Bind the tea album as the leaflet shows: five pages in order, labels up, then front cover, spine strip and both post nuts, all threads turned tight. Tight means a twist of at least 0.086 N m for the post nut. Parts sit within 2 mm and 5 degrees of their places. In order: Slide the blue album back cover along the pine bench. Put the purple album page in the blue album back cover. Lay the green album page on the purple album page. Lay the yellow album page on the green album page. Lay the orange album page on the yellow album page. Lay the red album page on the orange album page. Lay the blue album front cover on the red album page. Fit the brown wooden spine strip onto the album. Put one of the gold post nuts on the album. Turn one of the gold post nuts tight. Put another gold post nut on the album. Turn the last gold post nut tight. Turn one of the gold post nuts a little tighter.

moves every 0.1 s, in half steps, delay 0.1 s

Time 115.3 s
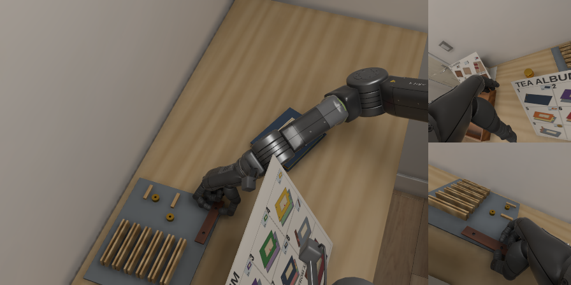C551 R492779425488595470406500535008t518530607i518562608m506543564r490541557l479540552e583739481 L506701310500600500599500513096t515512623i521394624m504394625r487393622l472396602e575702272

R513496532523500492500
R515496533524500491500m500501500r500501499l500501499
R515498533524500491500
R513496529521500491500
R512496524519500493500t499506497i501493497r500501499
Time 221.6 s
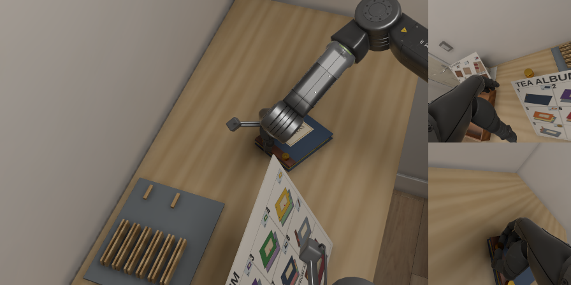C551 R524775473499600500507500600004t518533606i519560607m507544569r491540562l479540556e582699492 L506701310500600500599500513096t515512623i521394624m504394625r487393622l472396602e575702272

R499500496499608501500i501491496m500500497l500500498
R500500497499608501500m500500497r499500497l500501498
R500500497497608500500
R499500499499610499500m500501498r500501498l500501498e477514472
R499500499500610500500
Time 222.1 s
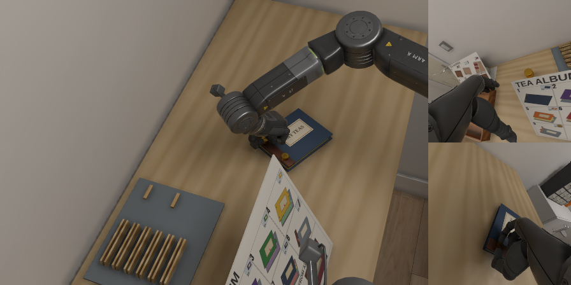C551 R524775472500600500587500550004t518533606i520560608m507544565r490540558l479541553e571702483 L506701310500600500599500513096t515512623i521394624m504394625r487393622l472396602e575702272

R499500499499608501500
R499500499499610501500m500501499r499501499l500501499
R499500499499608501500
R499500501500608503500
R499500501500608503500i500490495r500502499
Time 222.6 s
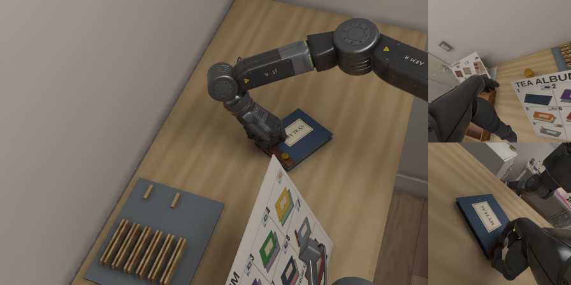C551 R523775472500600500590500456005t518533606i520560608m507545563r490542556l478542551e571706482 L506701310500600500599500513096t515512623i521394624m504394625r487393622l472396602e575702272

R499500501499608501500
R499500501499606501500
R500498500500598503500
R500498500500582503500
R500498500499562501500
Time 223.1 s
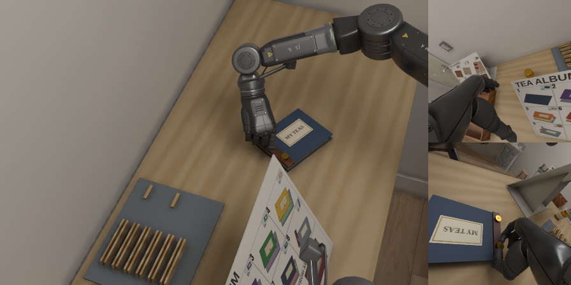C551 R523775472500600501519501402005t518533606i518560608m507546563r490543556l478542551e586707494 L506701310500600500599500513096t515512623i521394624m504394625r487393622l472396602e575702272

R500498500499538501500
hold
hold
hold
R504496499t500504498i501495498
R507494499500492500500t499500500i500499500e496492498
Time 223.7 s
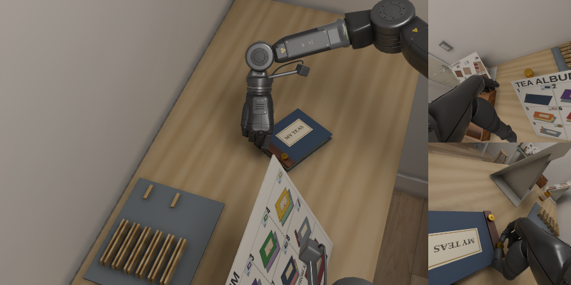C551 R522775472500600500496500400005t518533606i518560608m507546563r490543556l478542551e593706498 L506701310501600500599499513096t515512623i521394624m504394625r487393622l472396602e575702272

R507486499500468500500t500499500i500501500
R504480496501442501500t500498500i500502499
R502482496503416500500t500497500i500502499
R502492496503398500500t500497500i499504500m500499502r500499502l500499501
R502496496501392499500m500498506r500498504l500498504
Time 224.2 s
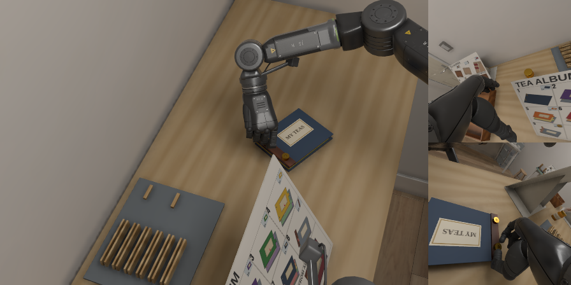C551 R523773472499600500533501406008t518531606i518562607m507546563r490543556l478542551e585705494 L506701310500600500599500513096t515512623i521394624m504394625r487393622l472396602e575702272

R506498497501392499500i500502500m500498507r500497505l501497504
R506496497501390499500t499500500m500499507r500499506l501499505
R504496499503390500500m500500505e464486465
R504496499503390500500r500500504l500500503
R504498499503390500500
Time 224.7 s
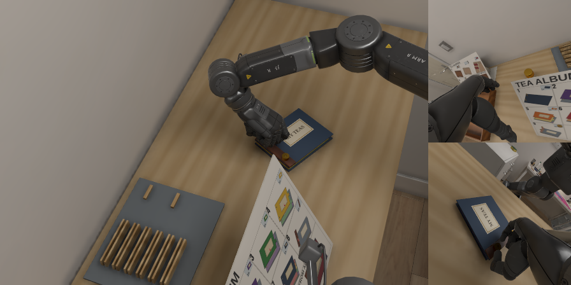C551 R523773472499600499597501475010t517529606i518565608m507543572r490541563l479539557e572705483 L506701310500600500599500513096t515512623i521394624m504394625r487393622l472396602e575702272

R504498499501390499500m500500501r500500502l500500502e496470496
R503496500501392499500r500500501
R503496500503392500500
R506498500503392500500
R503498500500394500500
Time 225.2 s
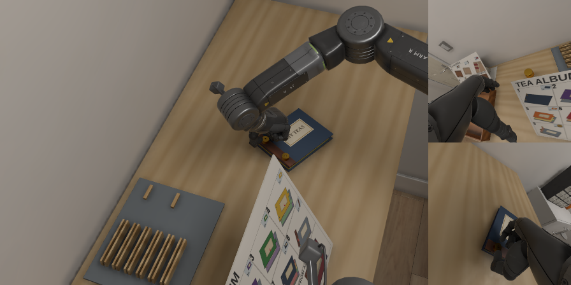C551 R524773472499600500573501568010t517529606i518565608m507543574r490540566l478539559e572698483 L506701310501600500599499513096t515512623i521394624m504394625r487393622l472396602e575702272

R503498500500392500500
R501498501503392500500
R501498501501392501500
R503504500500400500500
R501508499500412500500
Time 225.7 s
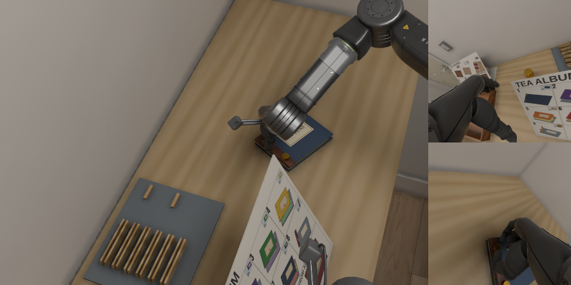C551 R524773473500600500484500599010t517529606i518565608m507543574r490540566l478539559e585697494 L506701310501600500599499513096t515512623i521394624m504394625r487393622l472396602e575702272

R501506499501444501500
hold
hold
hold
hold
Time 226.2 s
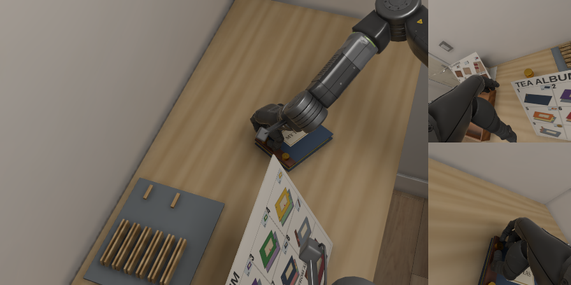C551 R524774472499600500445499583010t517529606i518565608m507543574r490540566l478539559e595698499 L506701310500600500599499513096t515512623i521394624m504394625r487393622l472396602e575702272

R503502503t500505500i500495500
R503504503499502499500
R501502501499504499500i500495500
R500498500500508500500t500497500i500499500
R501498499501520501500t501501498i501497498m500500499
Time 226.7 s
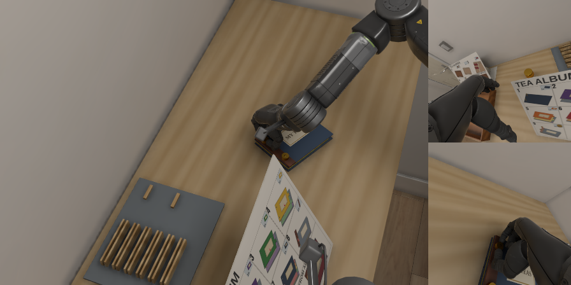C551 R524775473500600500446500584005t517532606i518561608m507543574r490540566l478539559e595698499 L506701310500600500599500513096t515512623i521394624m504394625r487393622l472396602e575702272

R501498499500534500500t501505497i501494497m500500497r500500497l501500497
R502498496500554500500t501509496i501492496e451492472
R502498496500574500500m500500497r500500497
R502498496501594499500t501509497i502491496m500500497r500500497l501500498
R502500496501608499500m500500497l501501498e429506448
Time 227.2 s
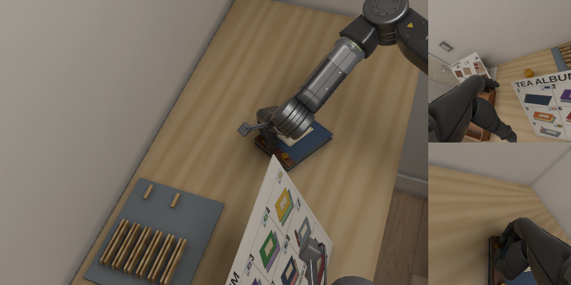C551 R524775473499600500482500598004t518532605i518560607m507543571r490540563l479539557e586697494 L506701310500600500599500513096t515512623i521394624m504394625r487393622l472396602e576702272

R502500496500614500500m500500497r500500497l500500498
R500498497500614500500m500500497r500500497l500500498
R500498497499614499500
R500500497497616500500m500500497r500501498l500501498
R500500497499616501500
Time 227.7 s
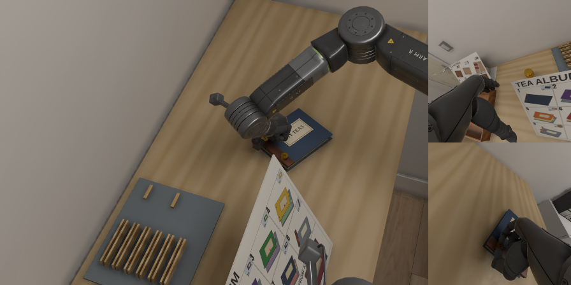C551 R524775472500600500573500568004t517533606i519560608m507543566r490540559l479540553e572701483 L506701310500600500599500513096t515512623i521394624m504394625r487393622l472396602e575703272

R499498499500616500500e488518484
R499500499500616500500m500501499r500501499l500501499
R499500499500614500500
R500500500499614501500
R500498500499614501500m500501499r499501499
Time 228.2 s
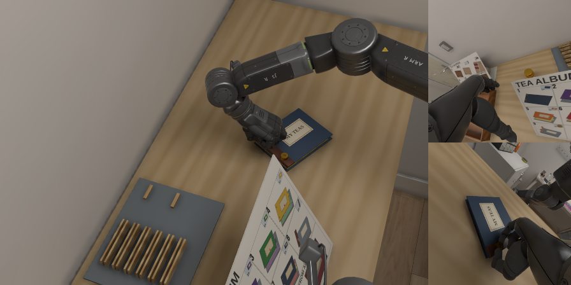C551 R523775472500600500596500471004t518533606i519560608m507544563r490542557l478541551e570706481 L506701310500600500599500513096t515512623i521394624m504394625r487393622l472396602e575702272

R501498501501614501500
R501498501501612501500e568490557
R501498501499606501500
R501498501499596501500
R503498500500572503500
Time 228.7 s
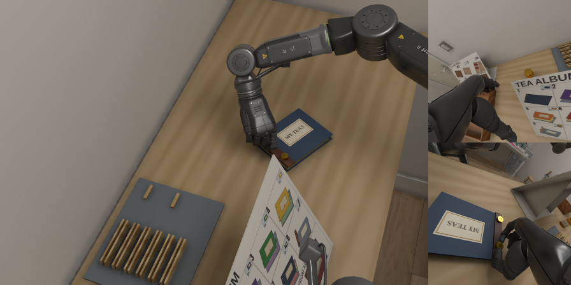C551 R522775472501600500519500402005t518533606i519560608m507545562r490542556l478542551e588705496 L506701310500600500599500513096t515512623i521394624m504394625r487393622l472396602e575702272

R501498499500550503500
R501498499500524503500
hold
hold
R504496499500498500500t501506497i501493497
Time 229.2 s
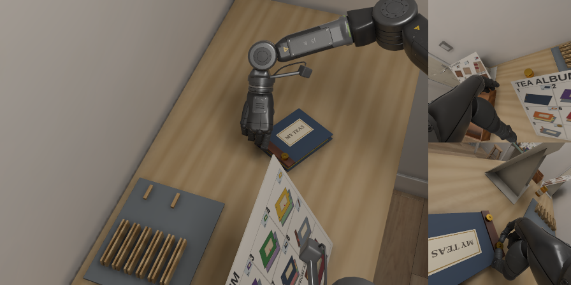C551 R522775472500600500489500401005t518533606i519560608m507545562r490542556l478542551e594704499 L506701310500600500599500513096t515512623i521394624m504394625r487393622l472396602e575702272

R507494499500492500500t500502499i500498499
R506486497500468500500t500499500i500501500
R504478496501440501500t500498500
R502482496501412501500t500497501i500502500
R503492497503394500500t500497500i500504500m500499503r500499502l500499501
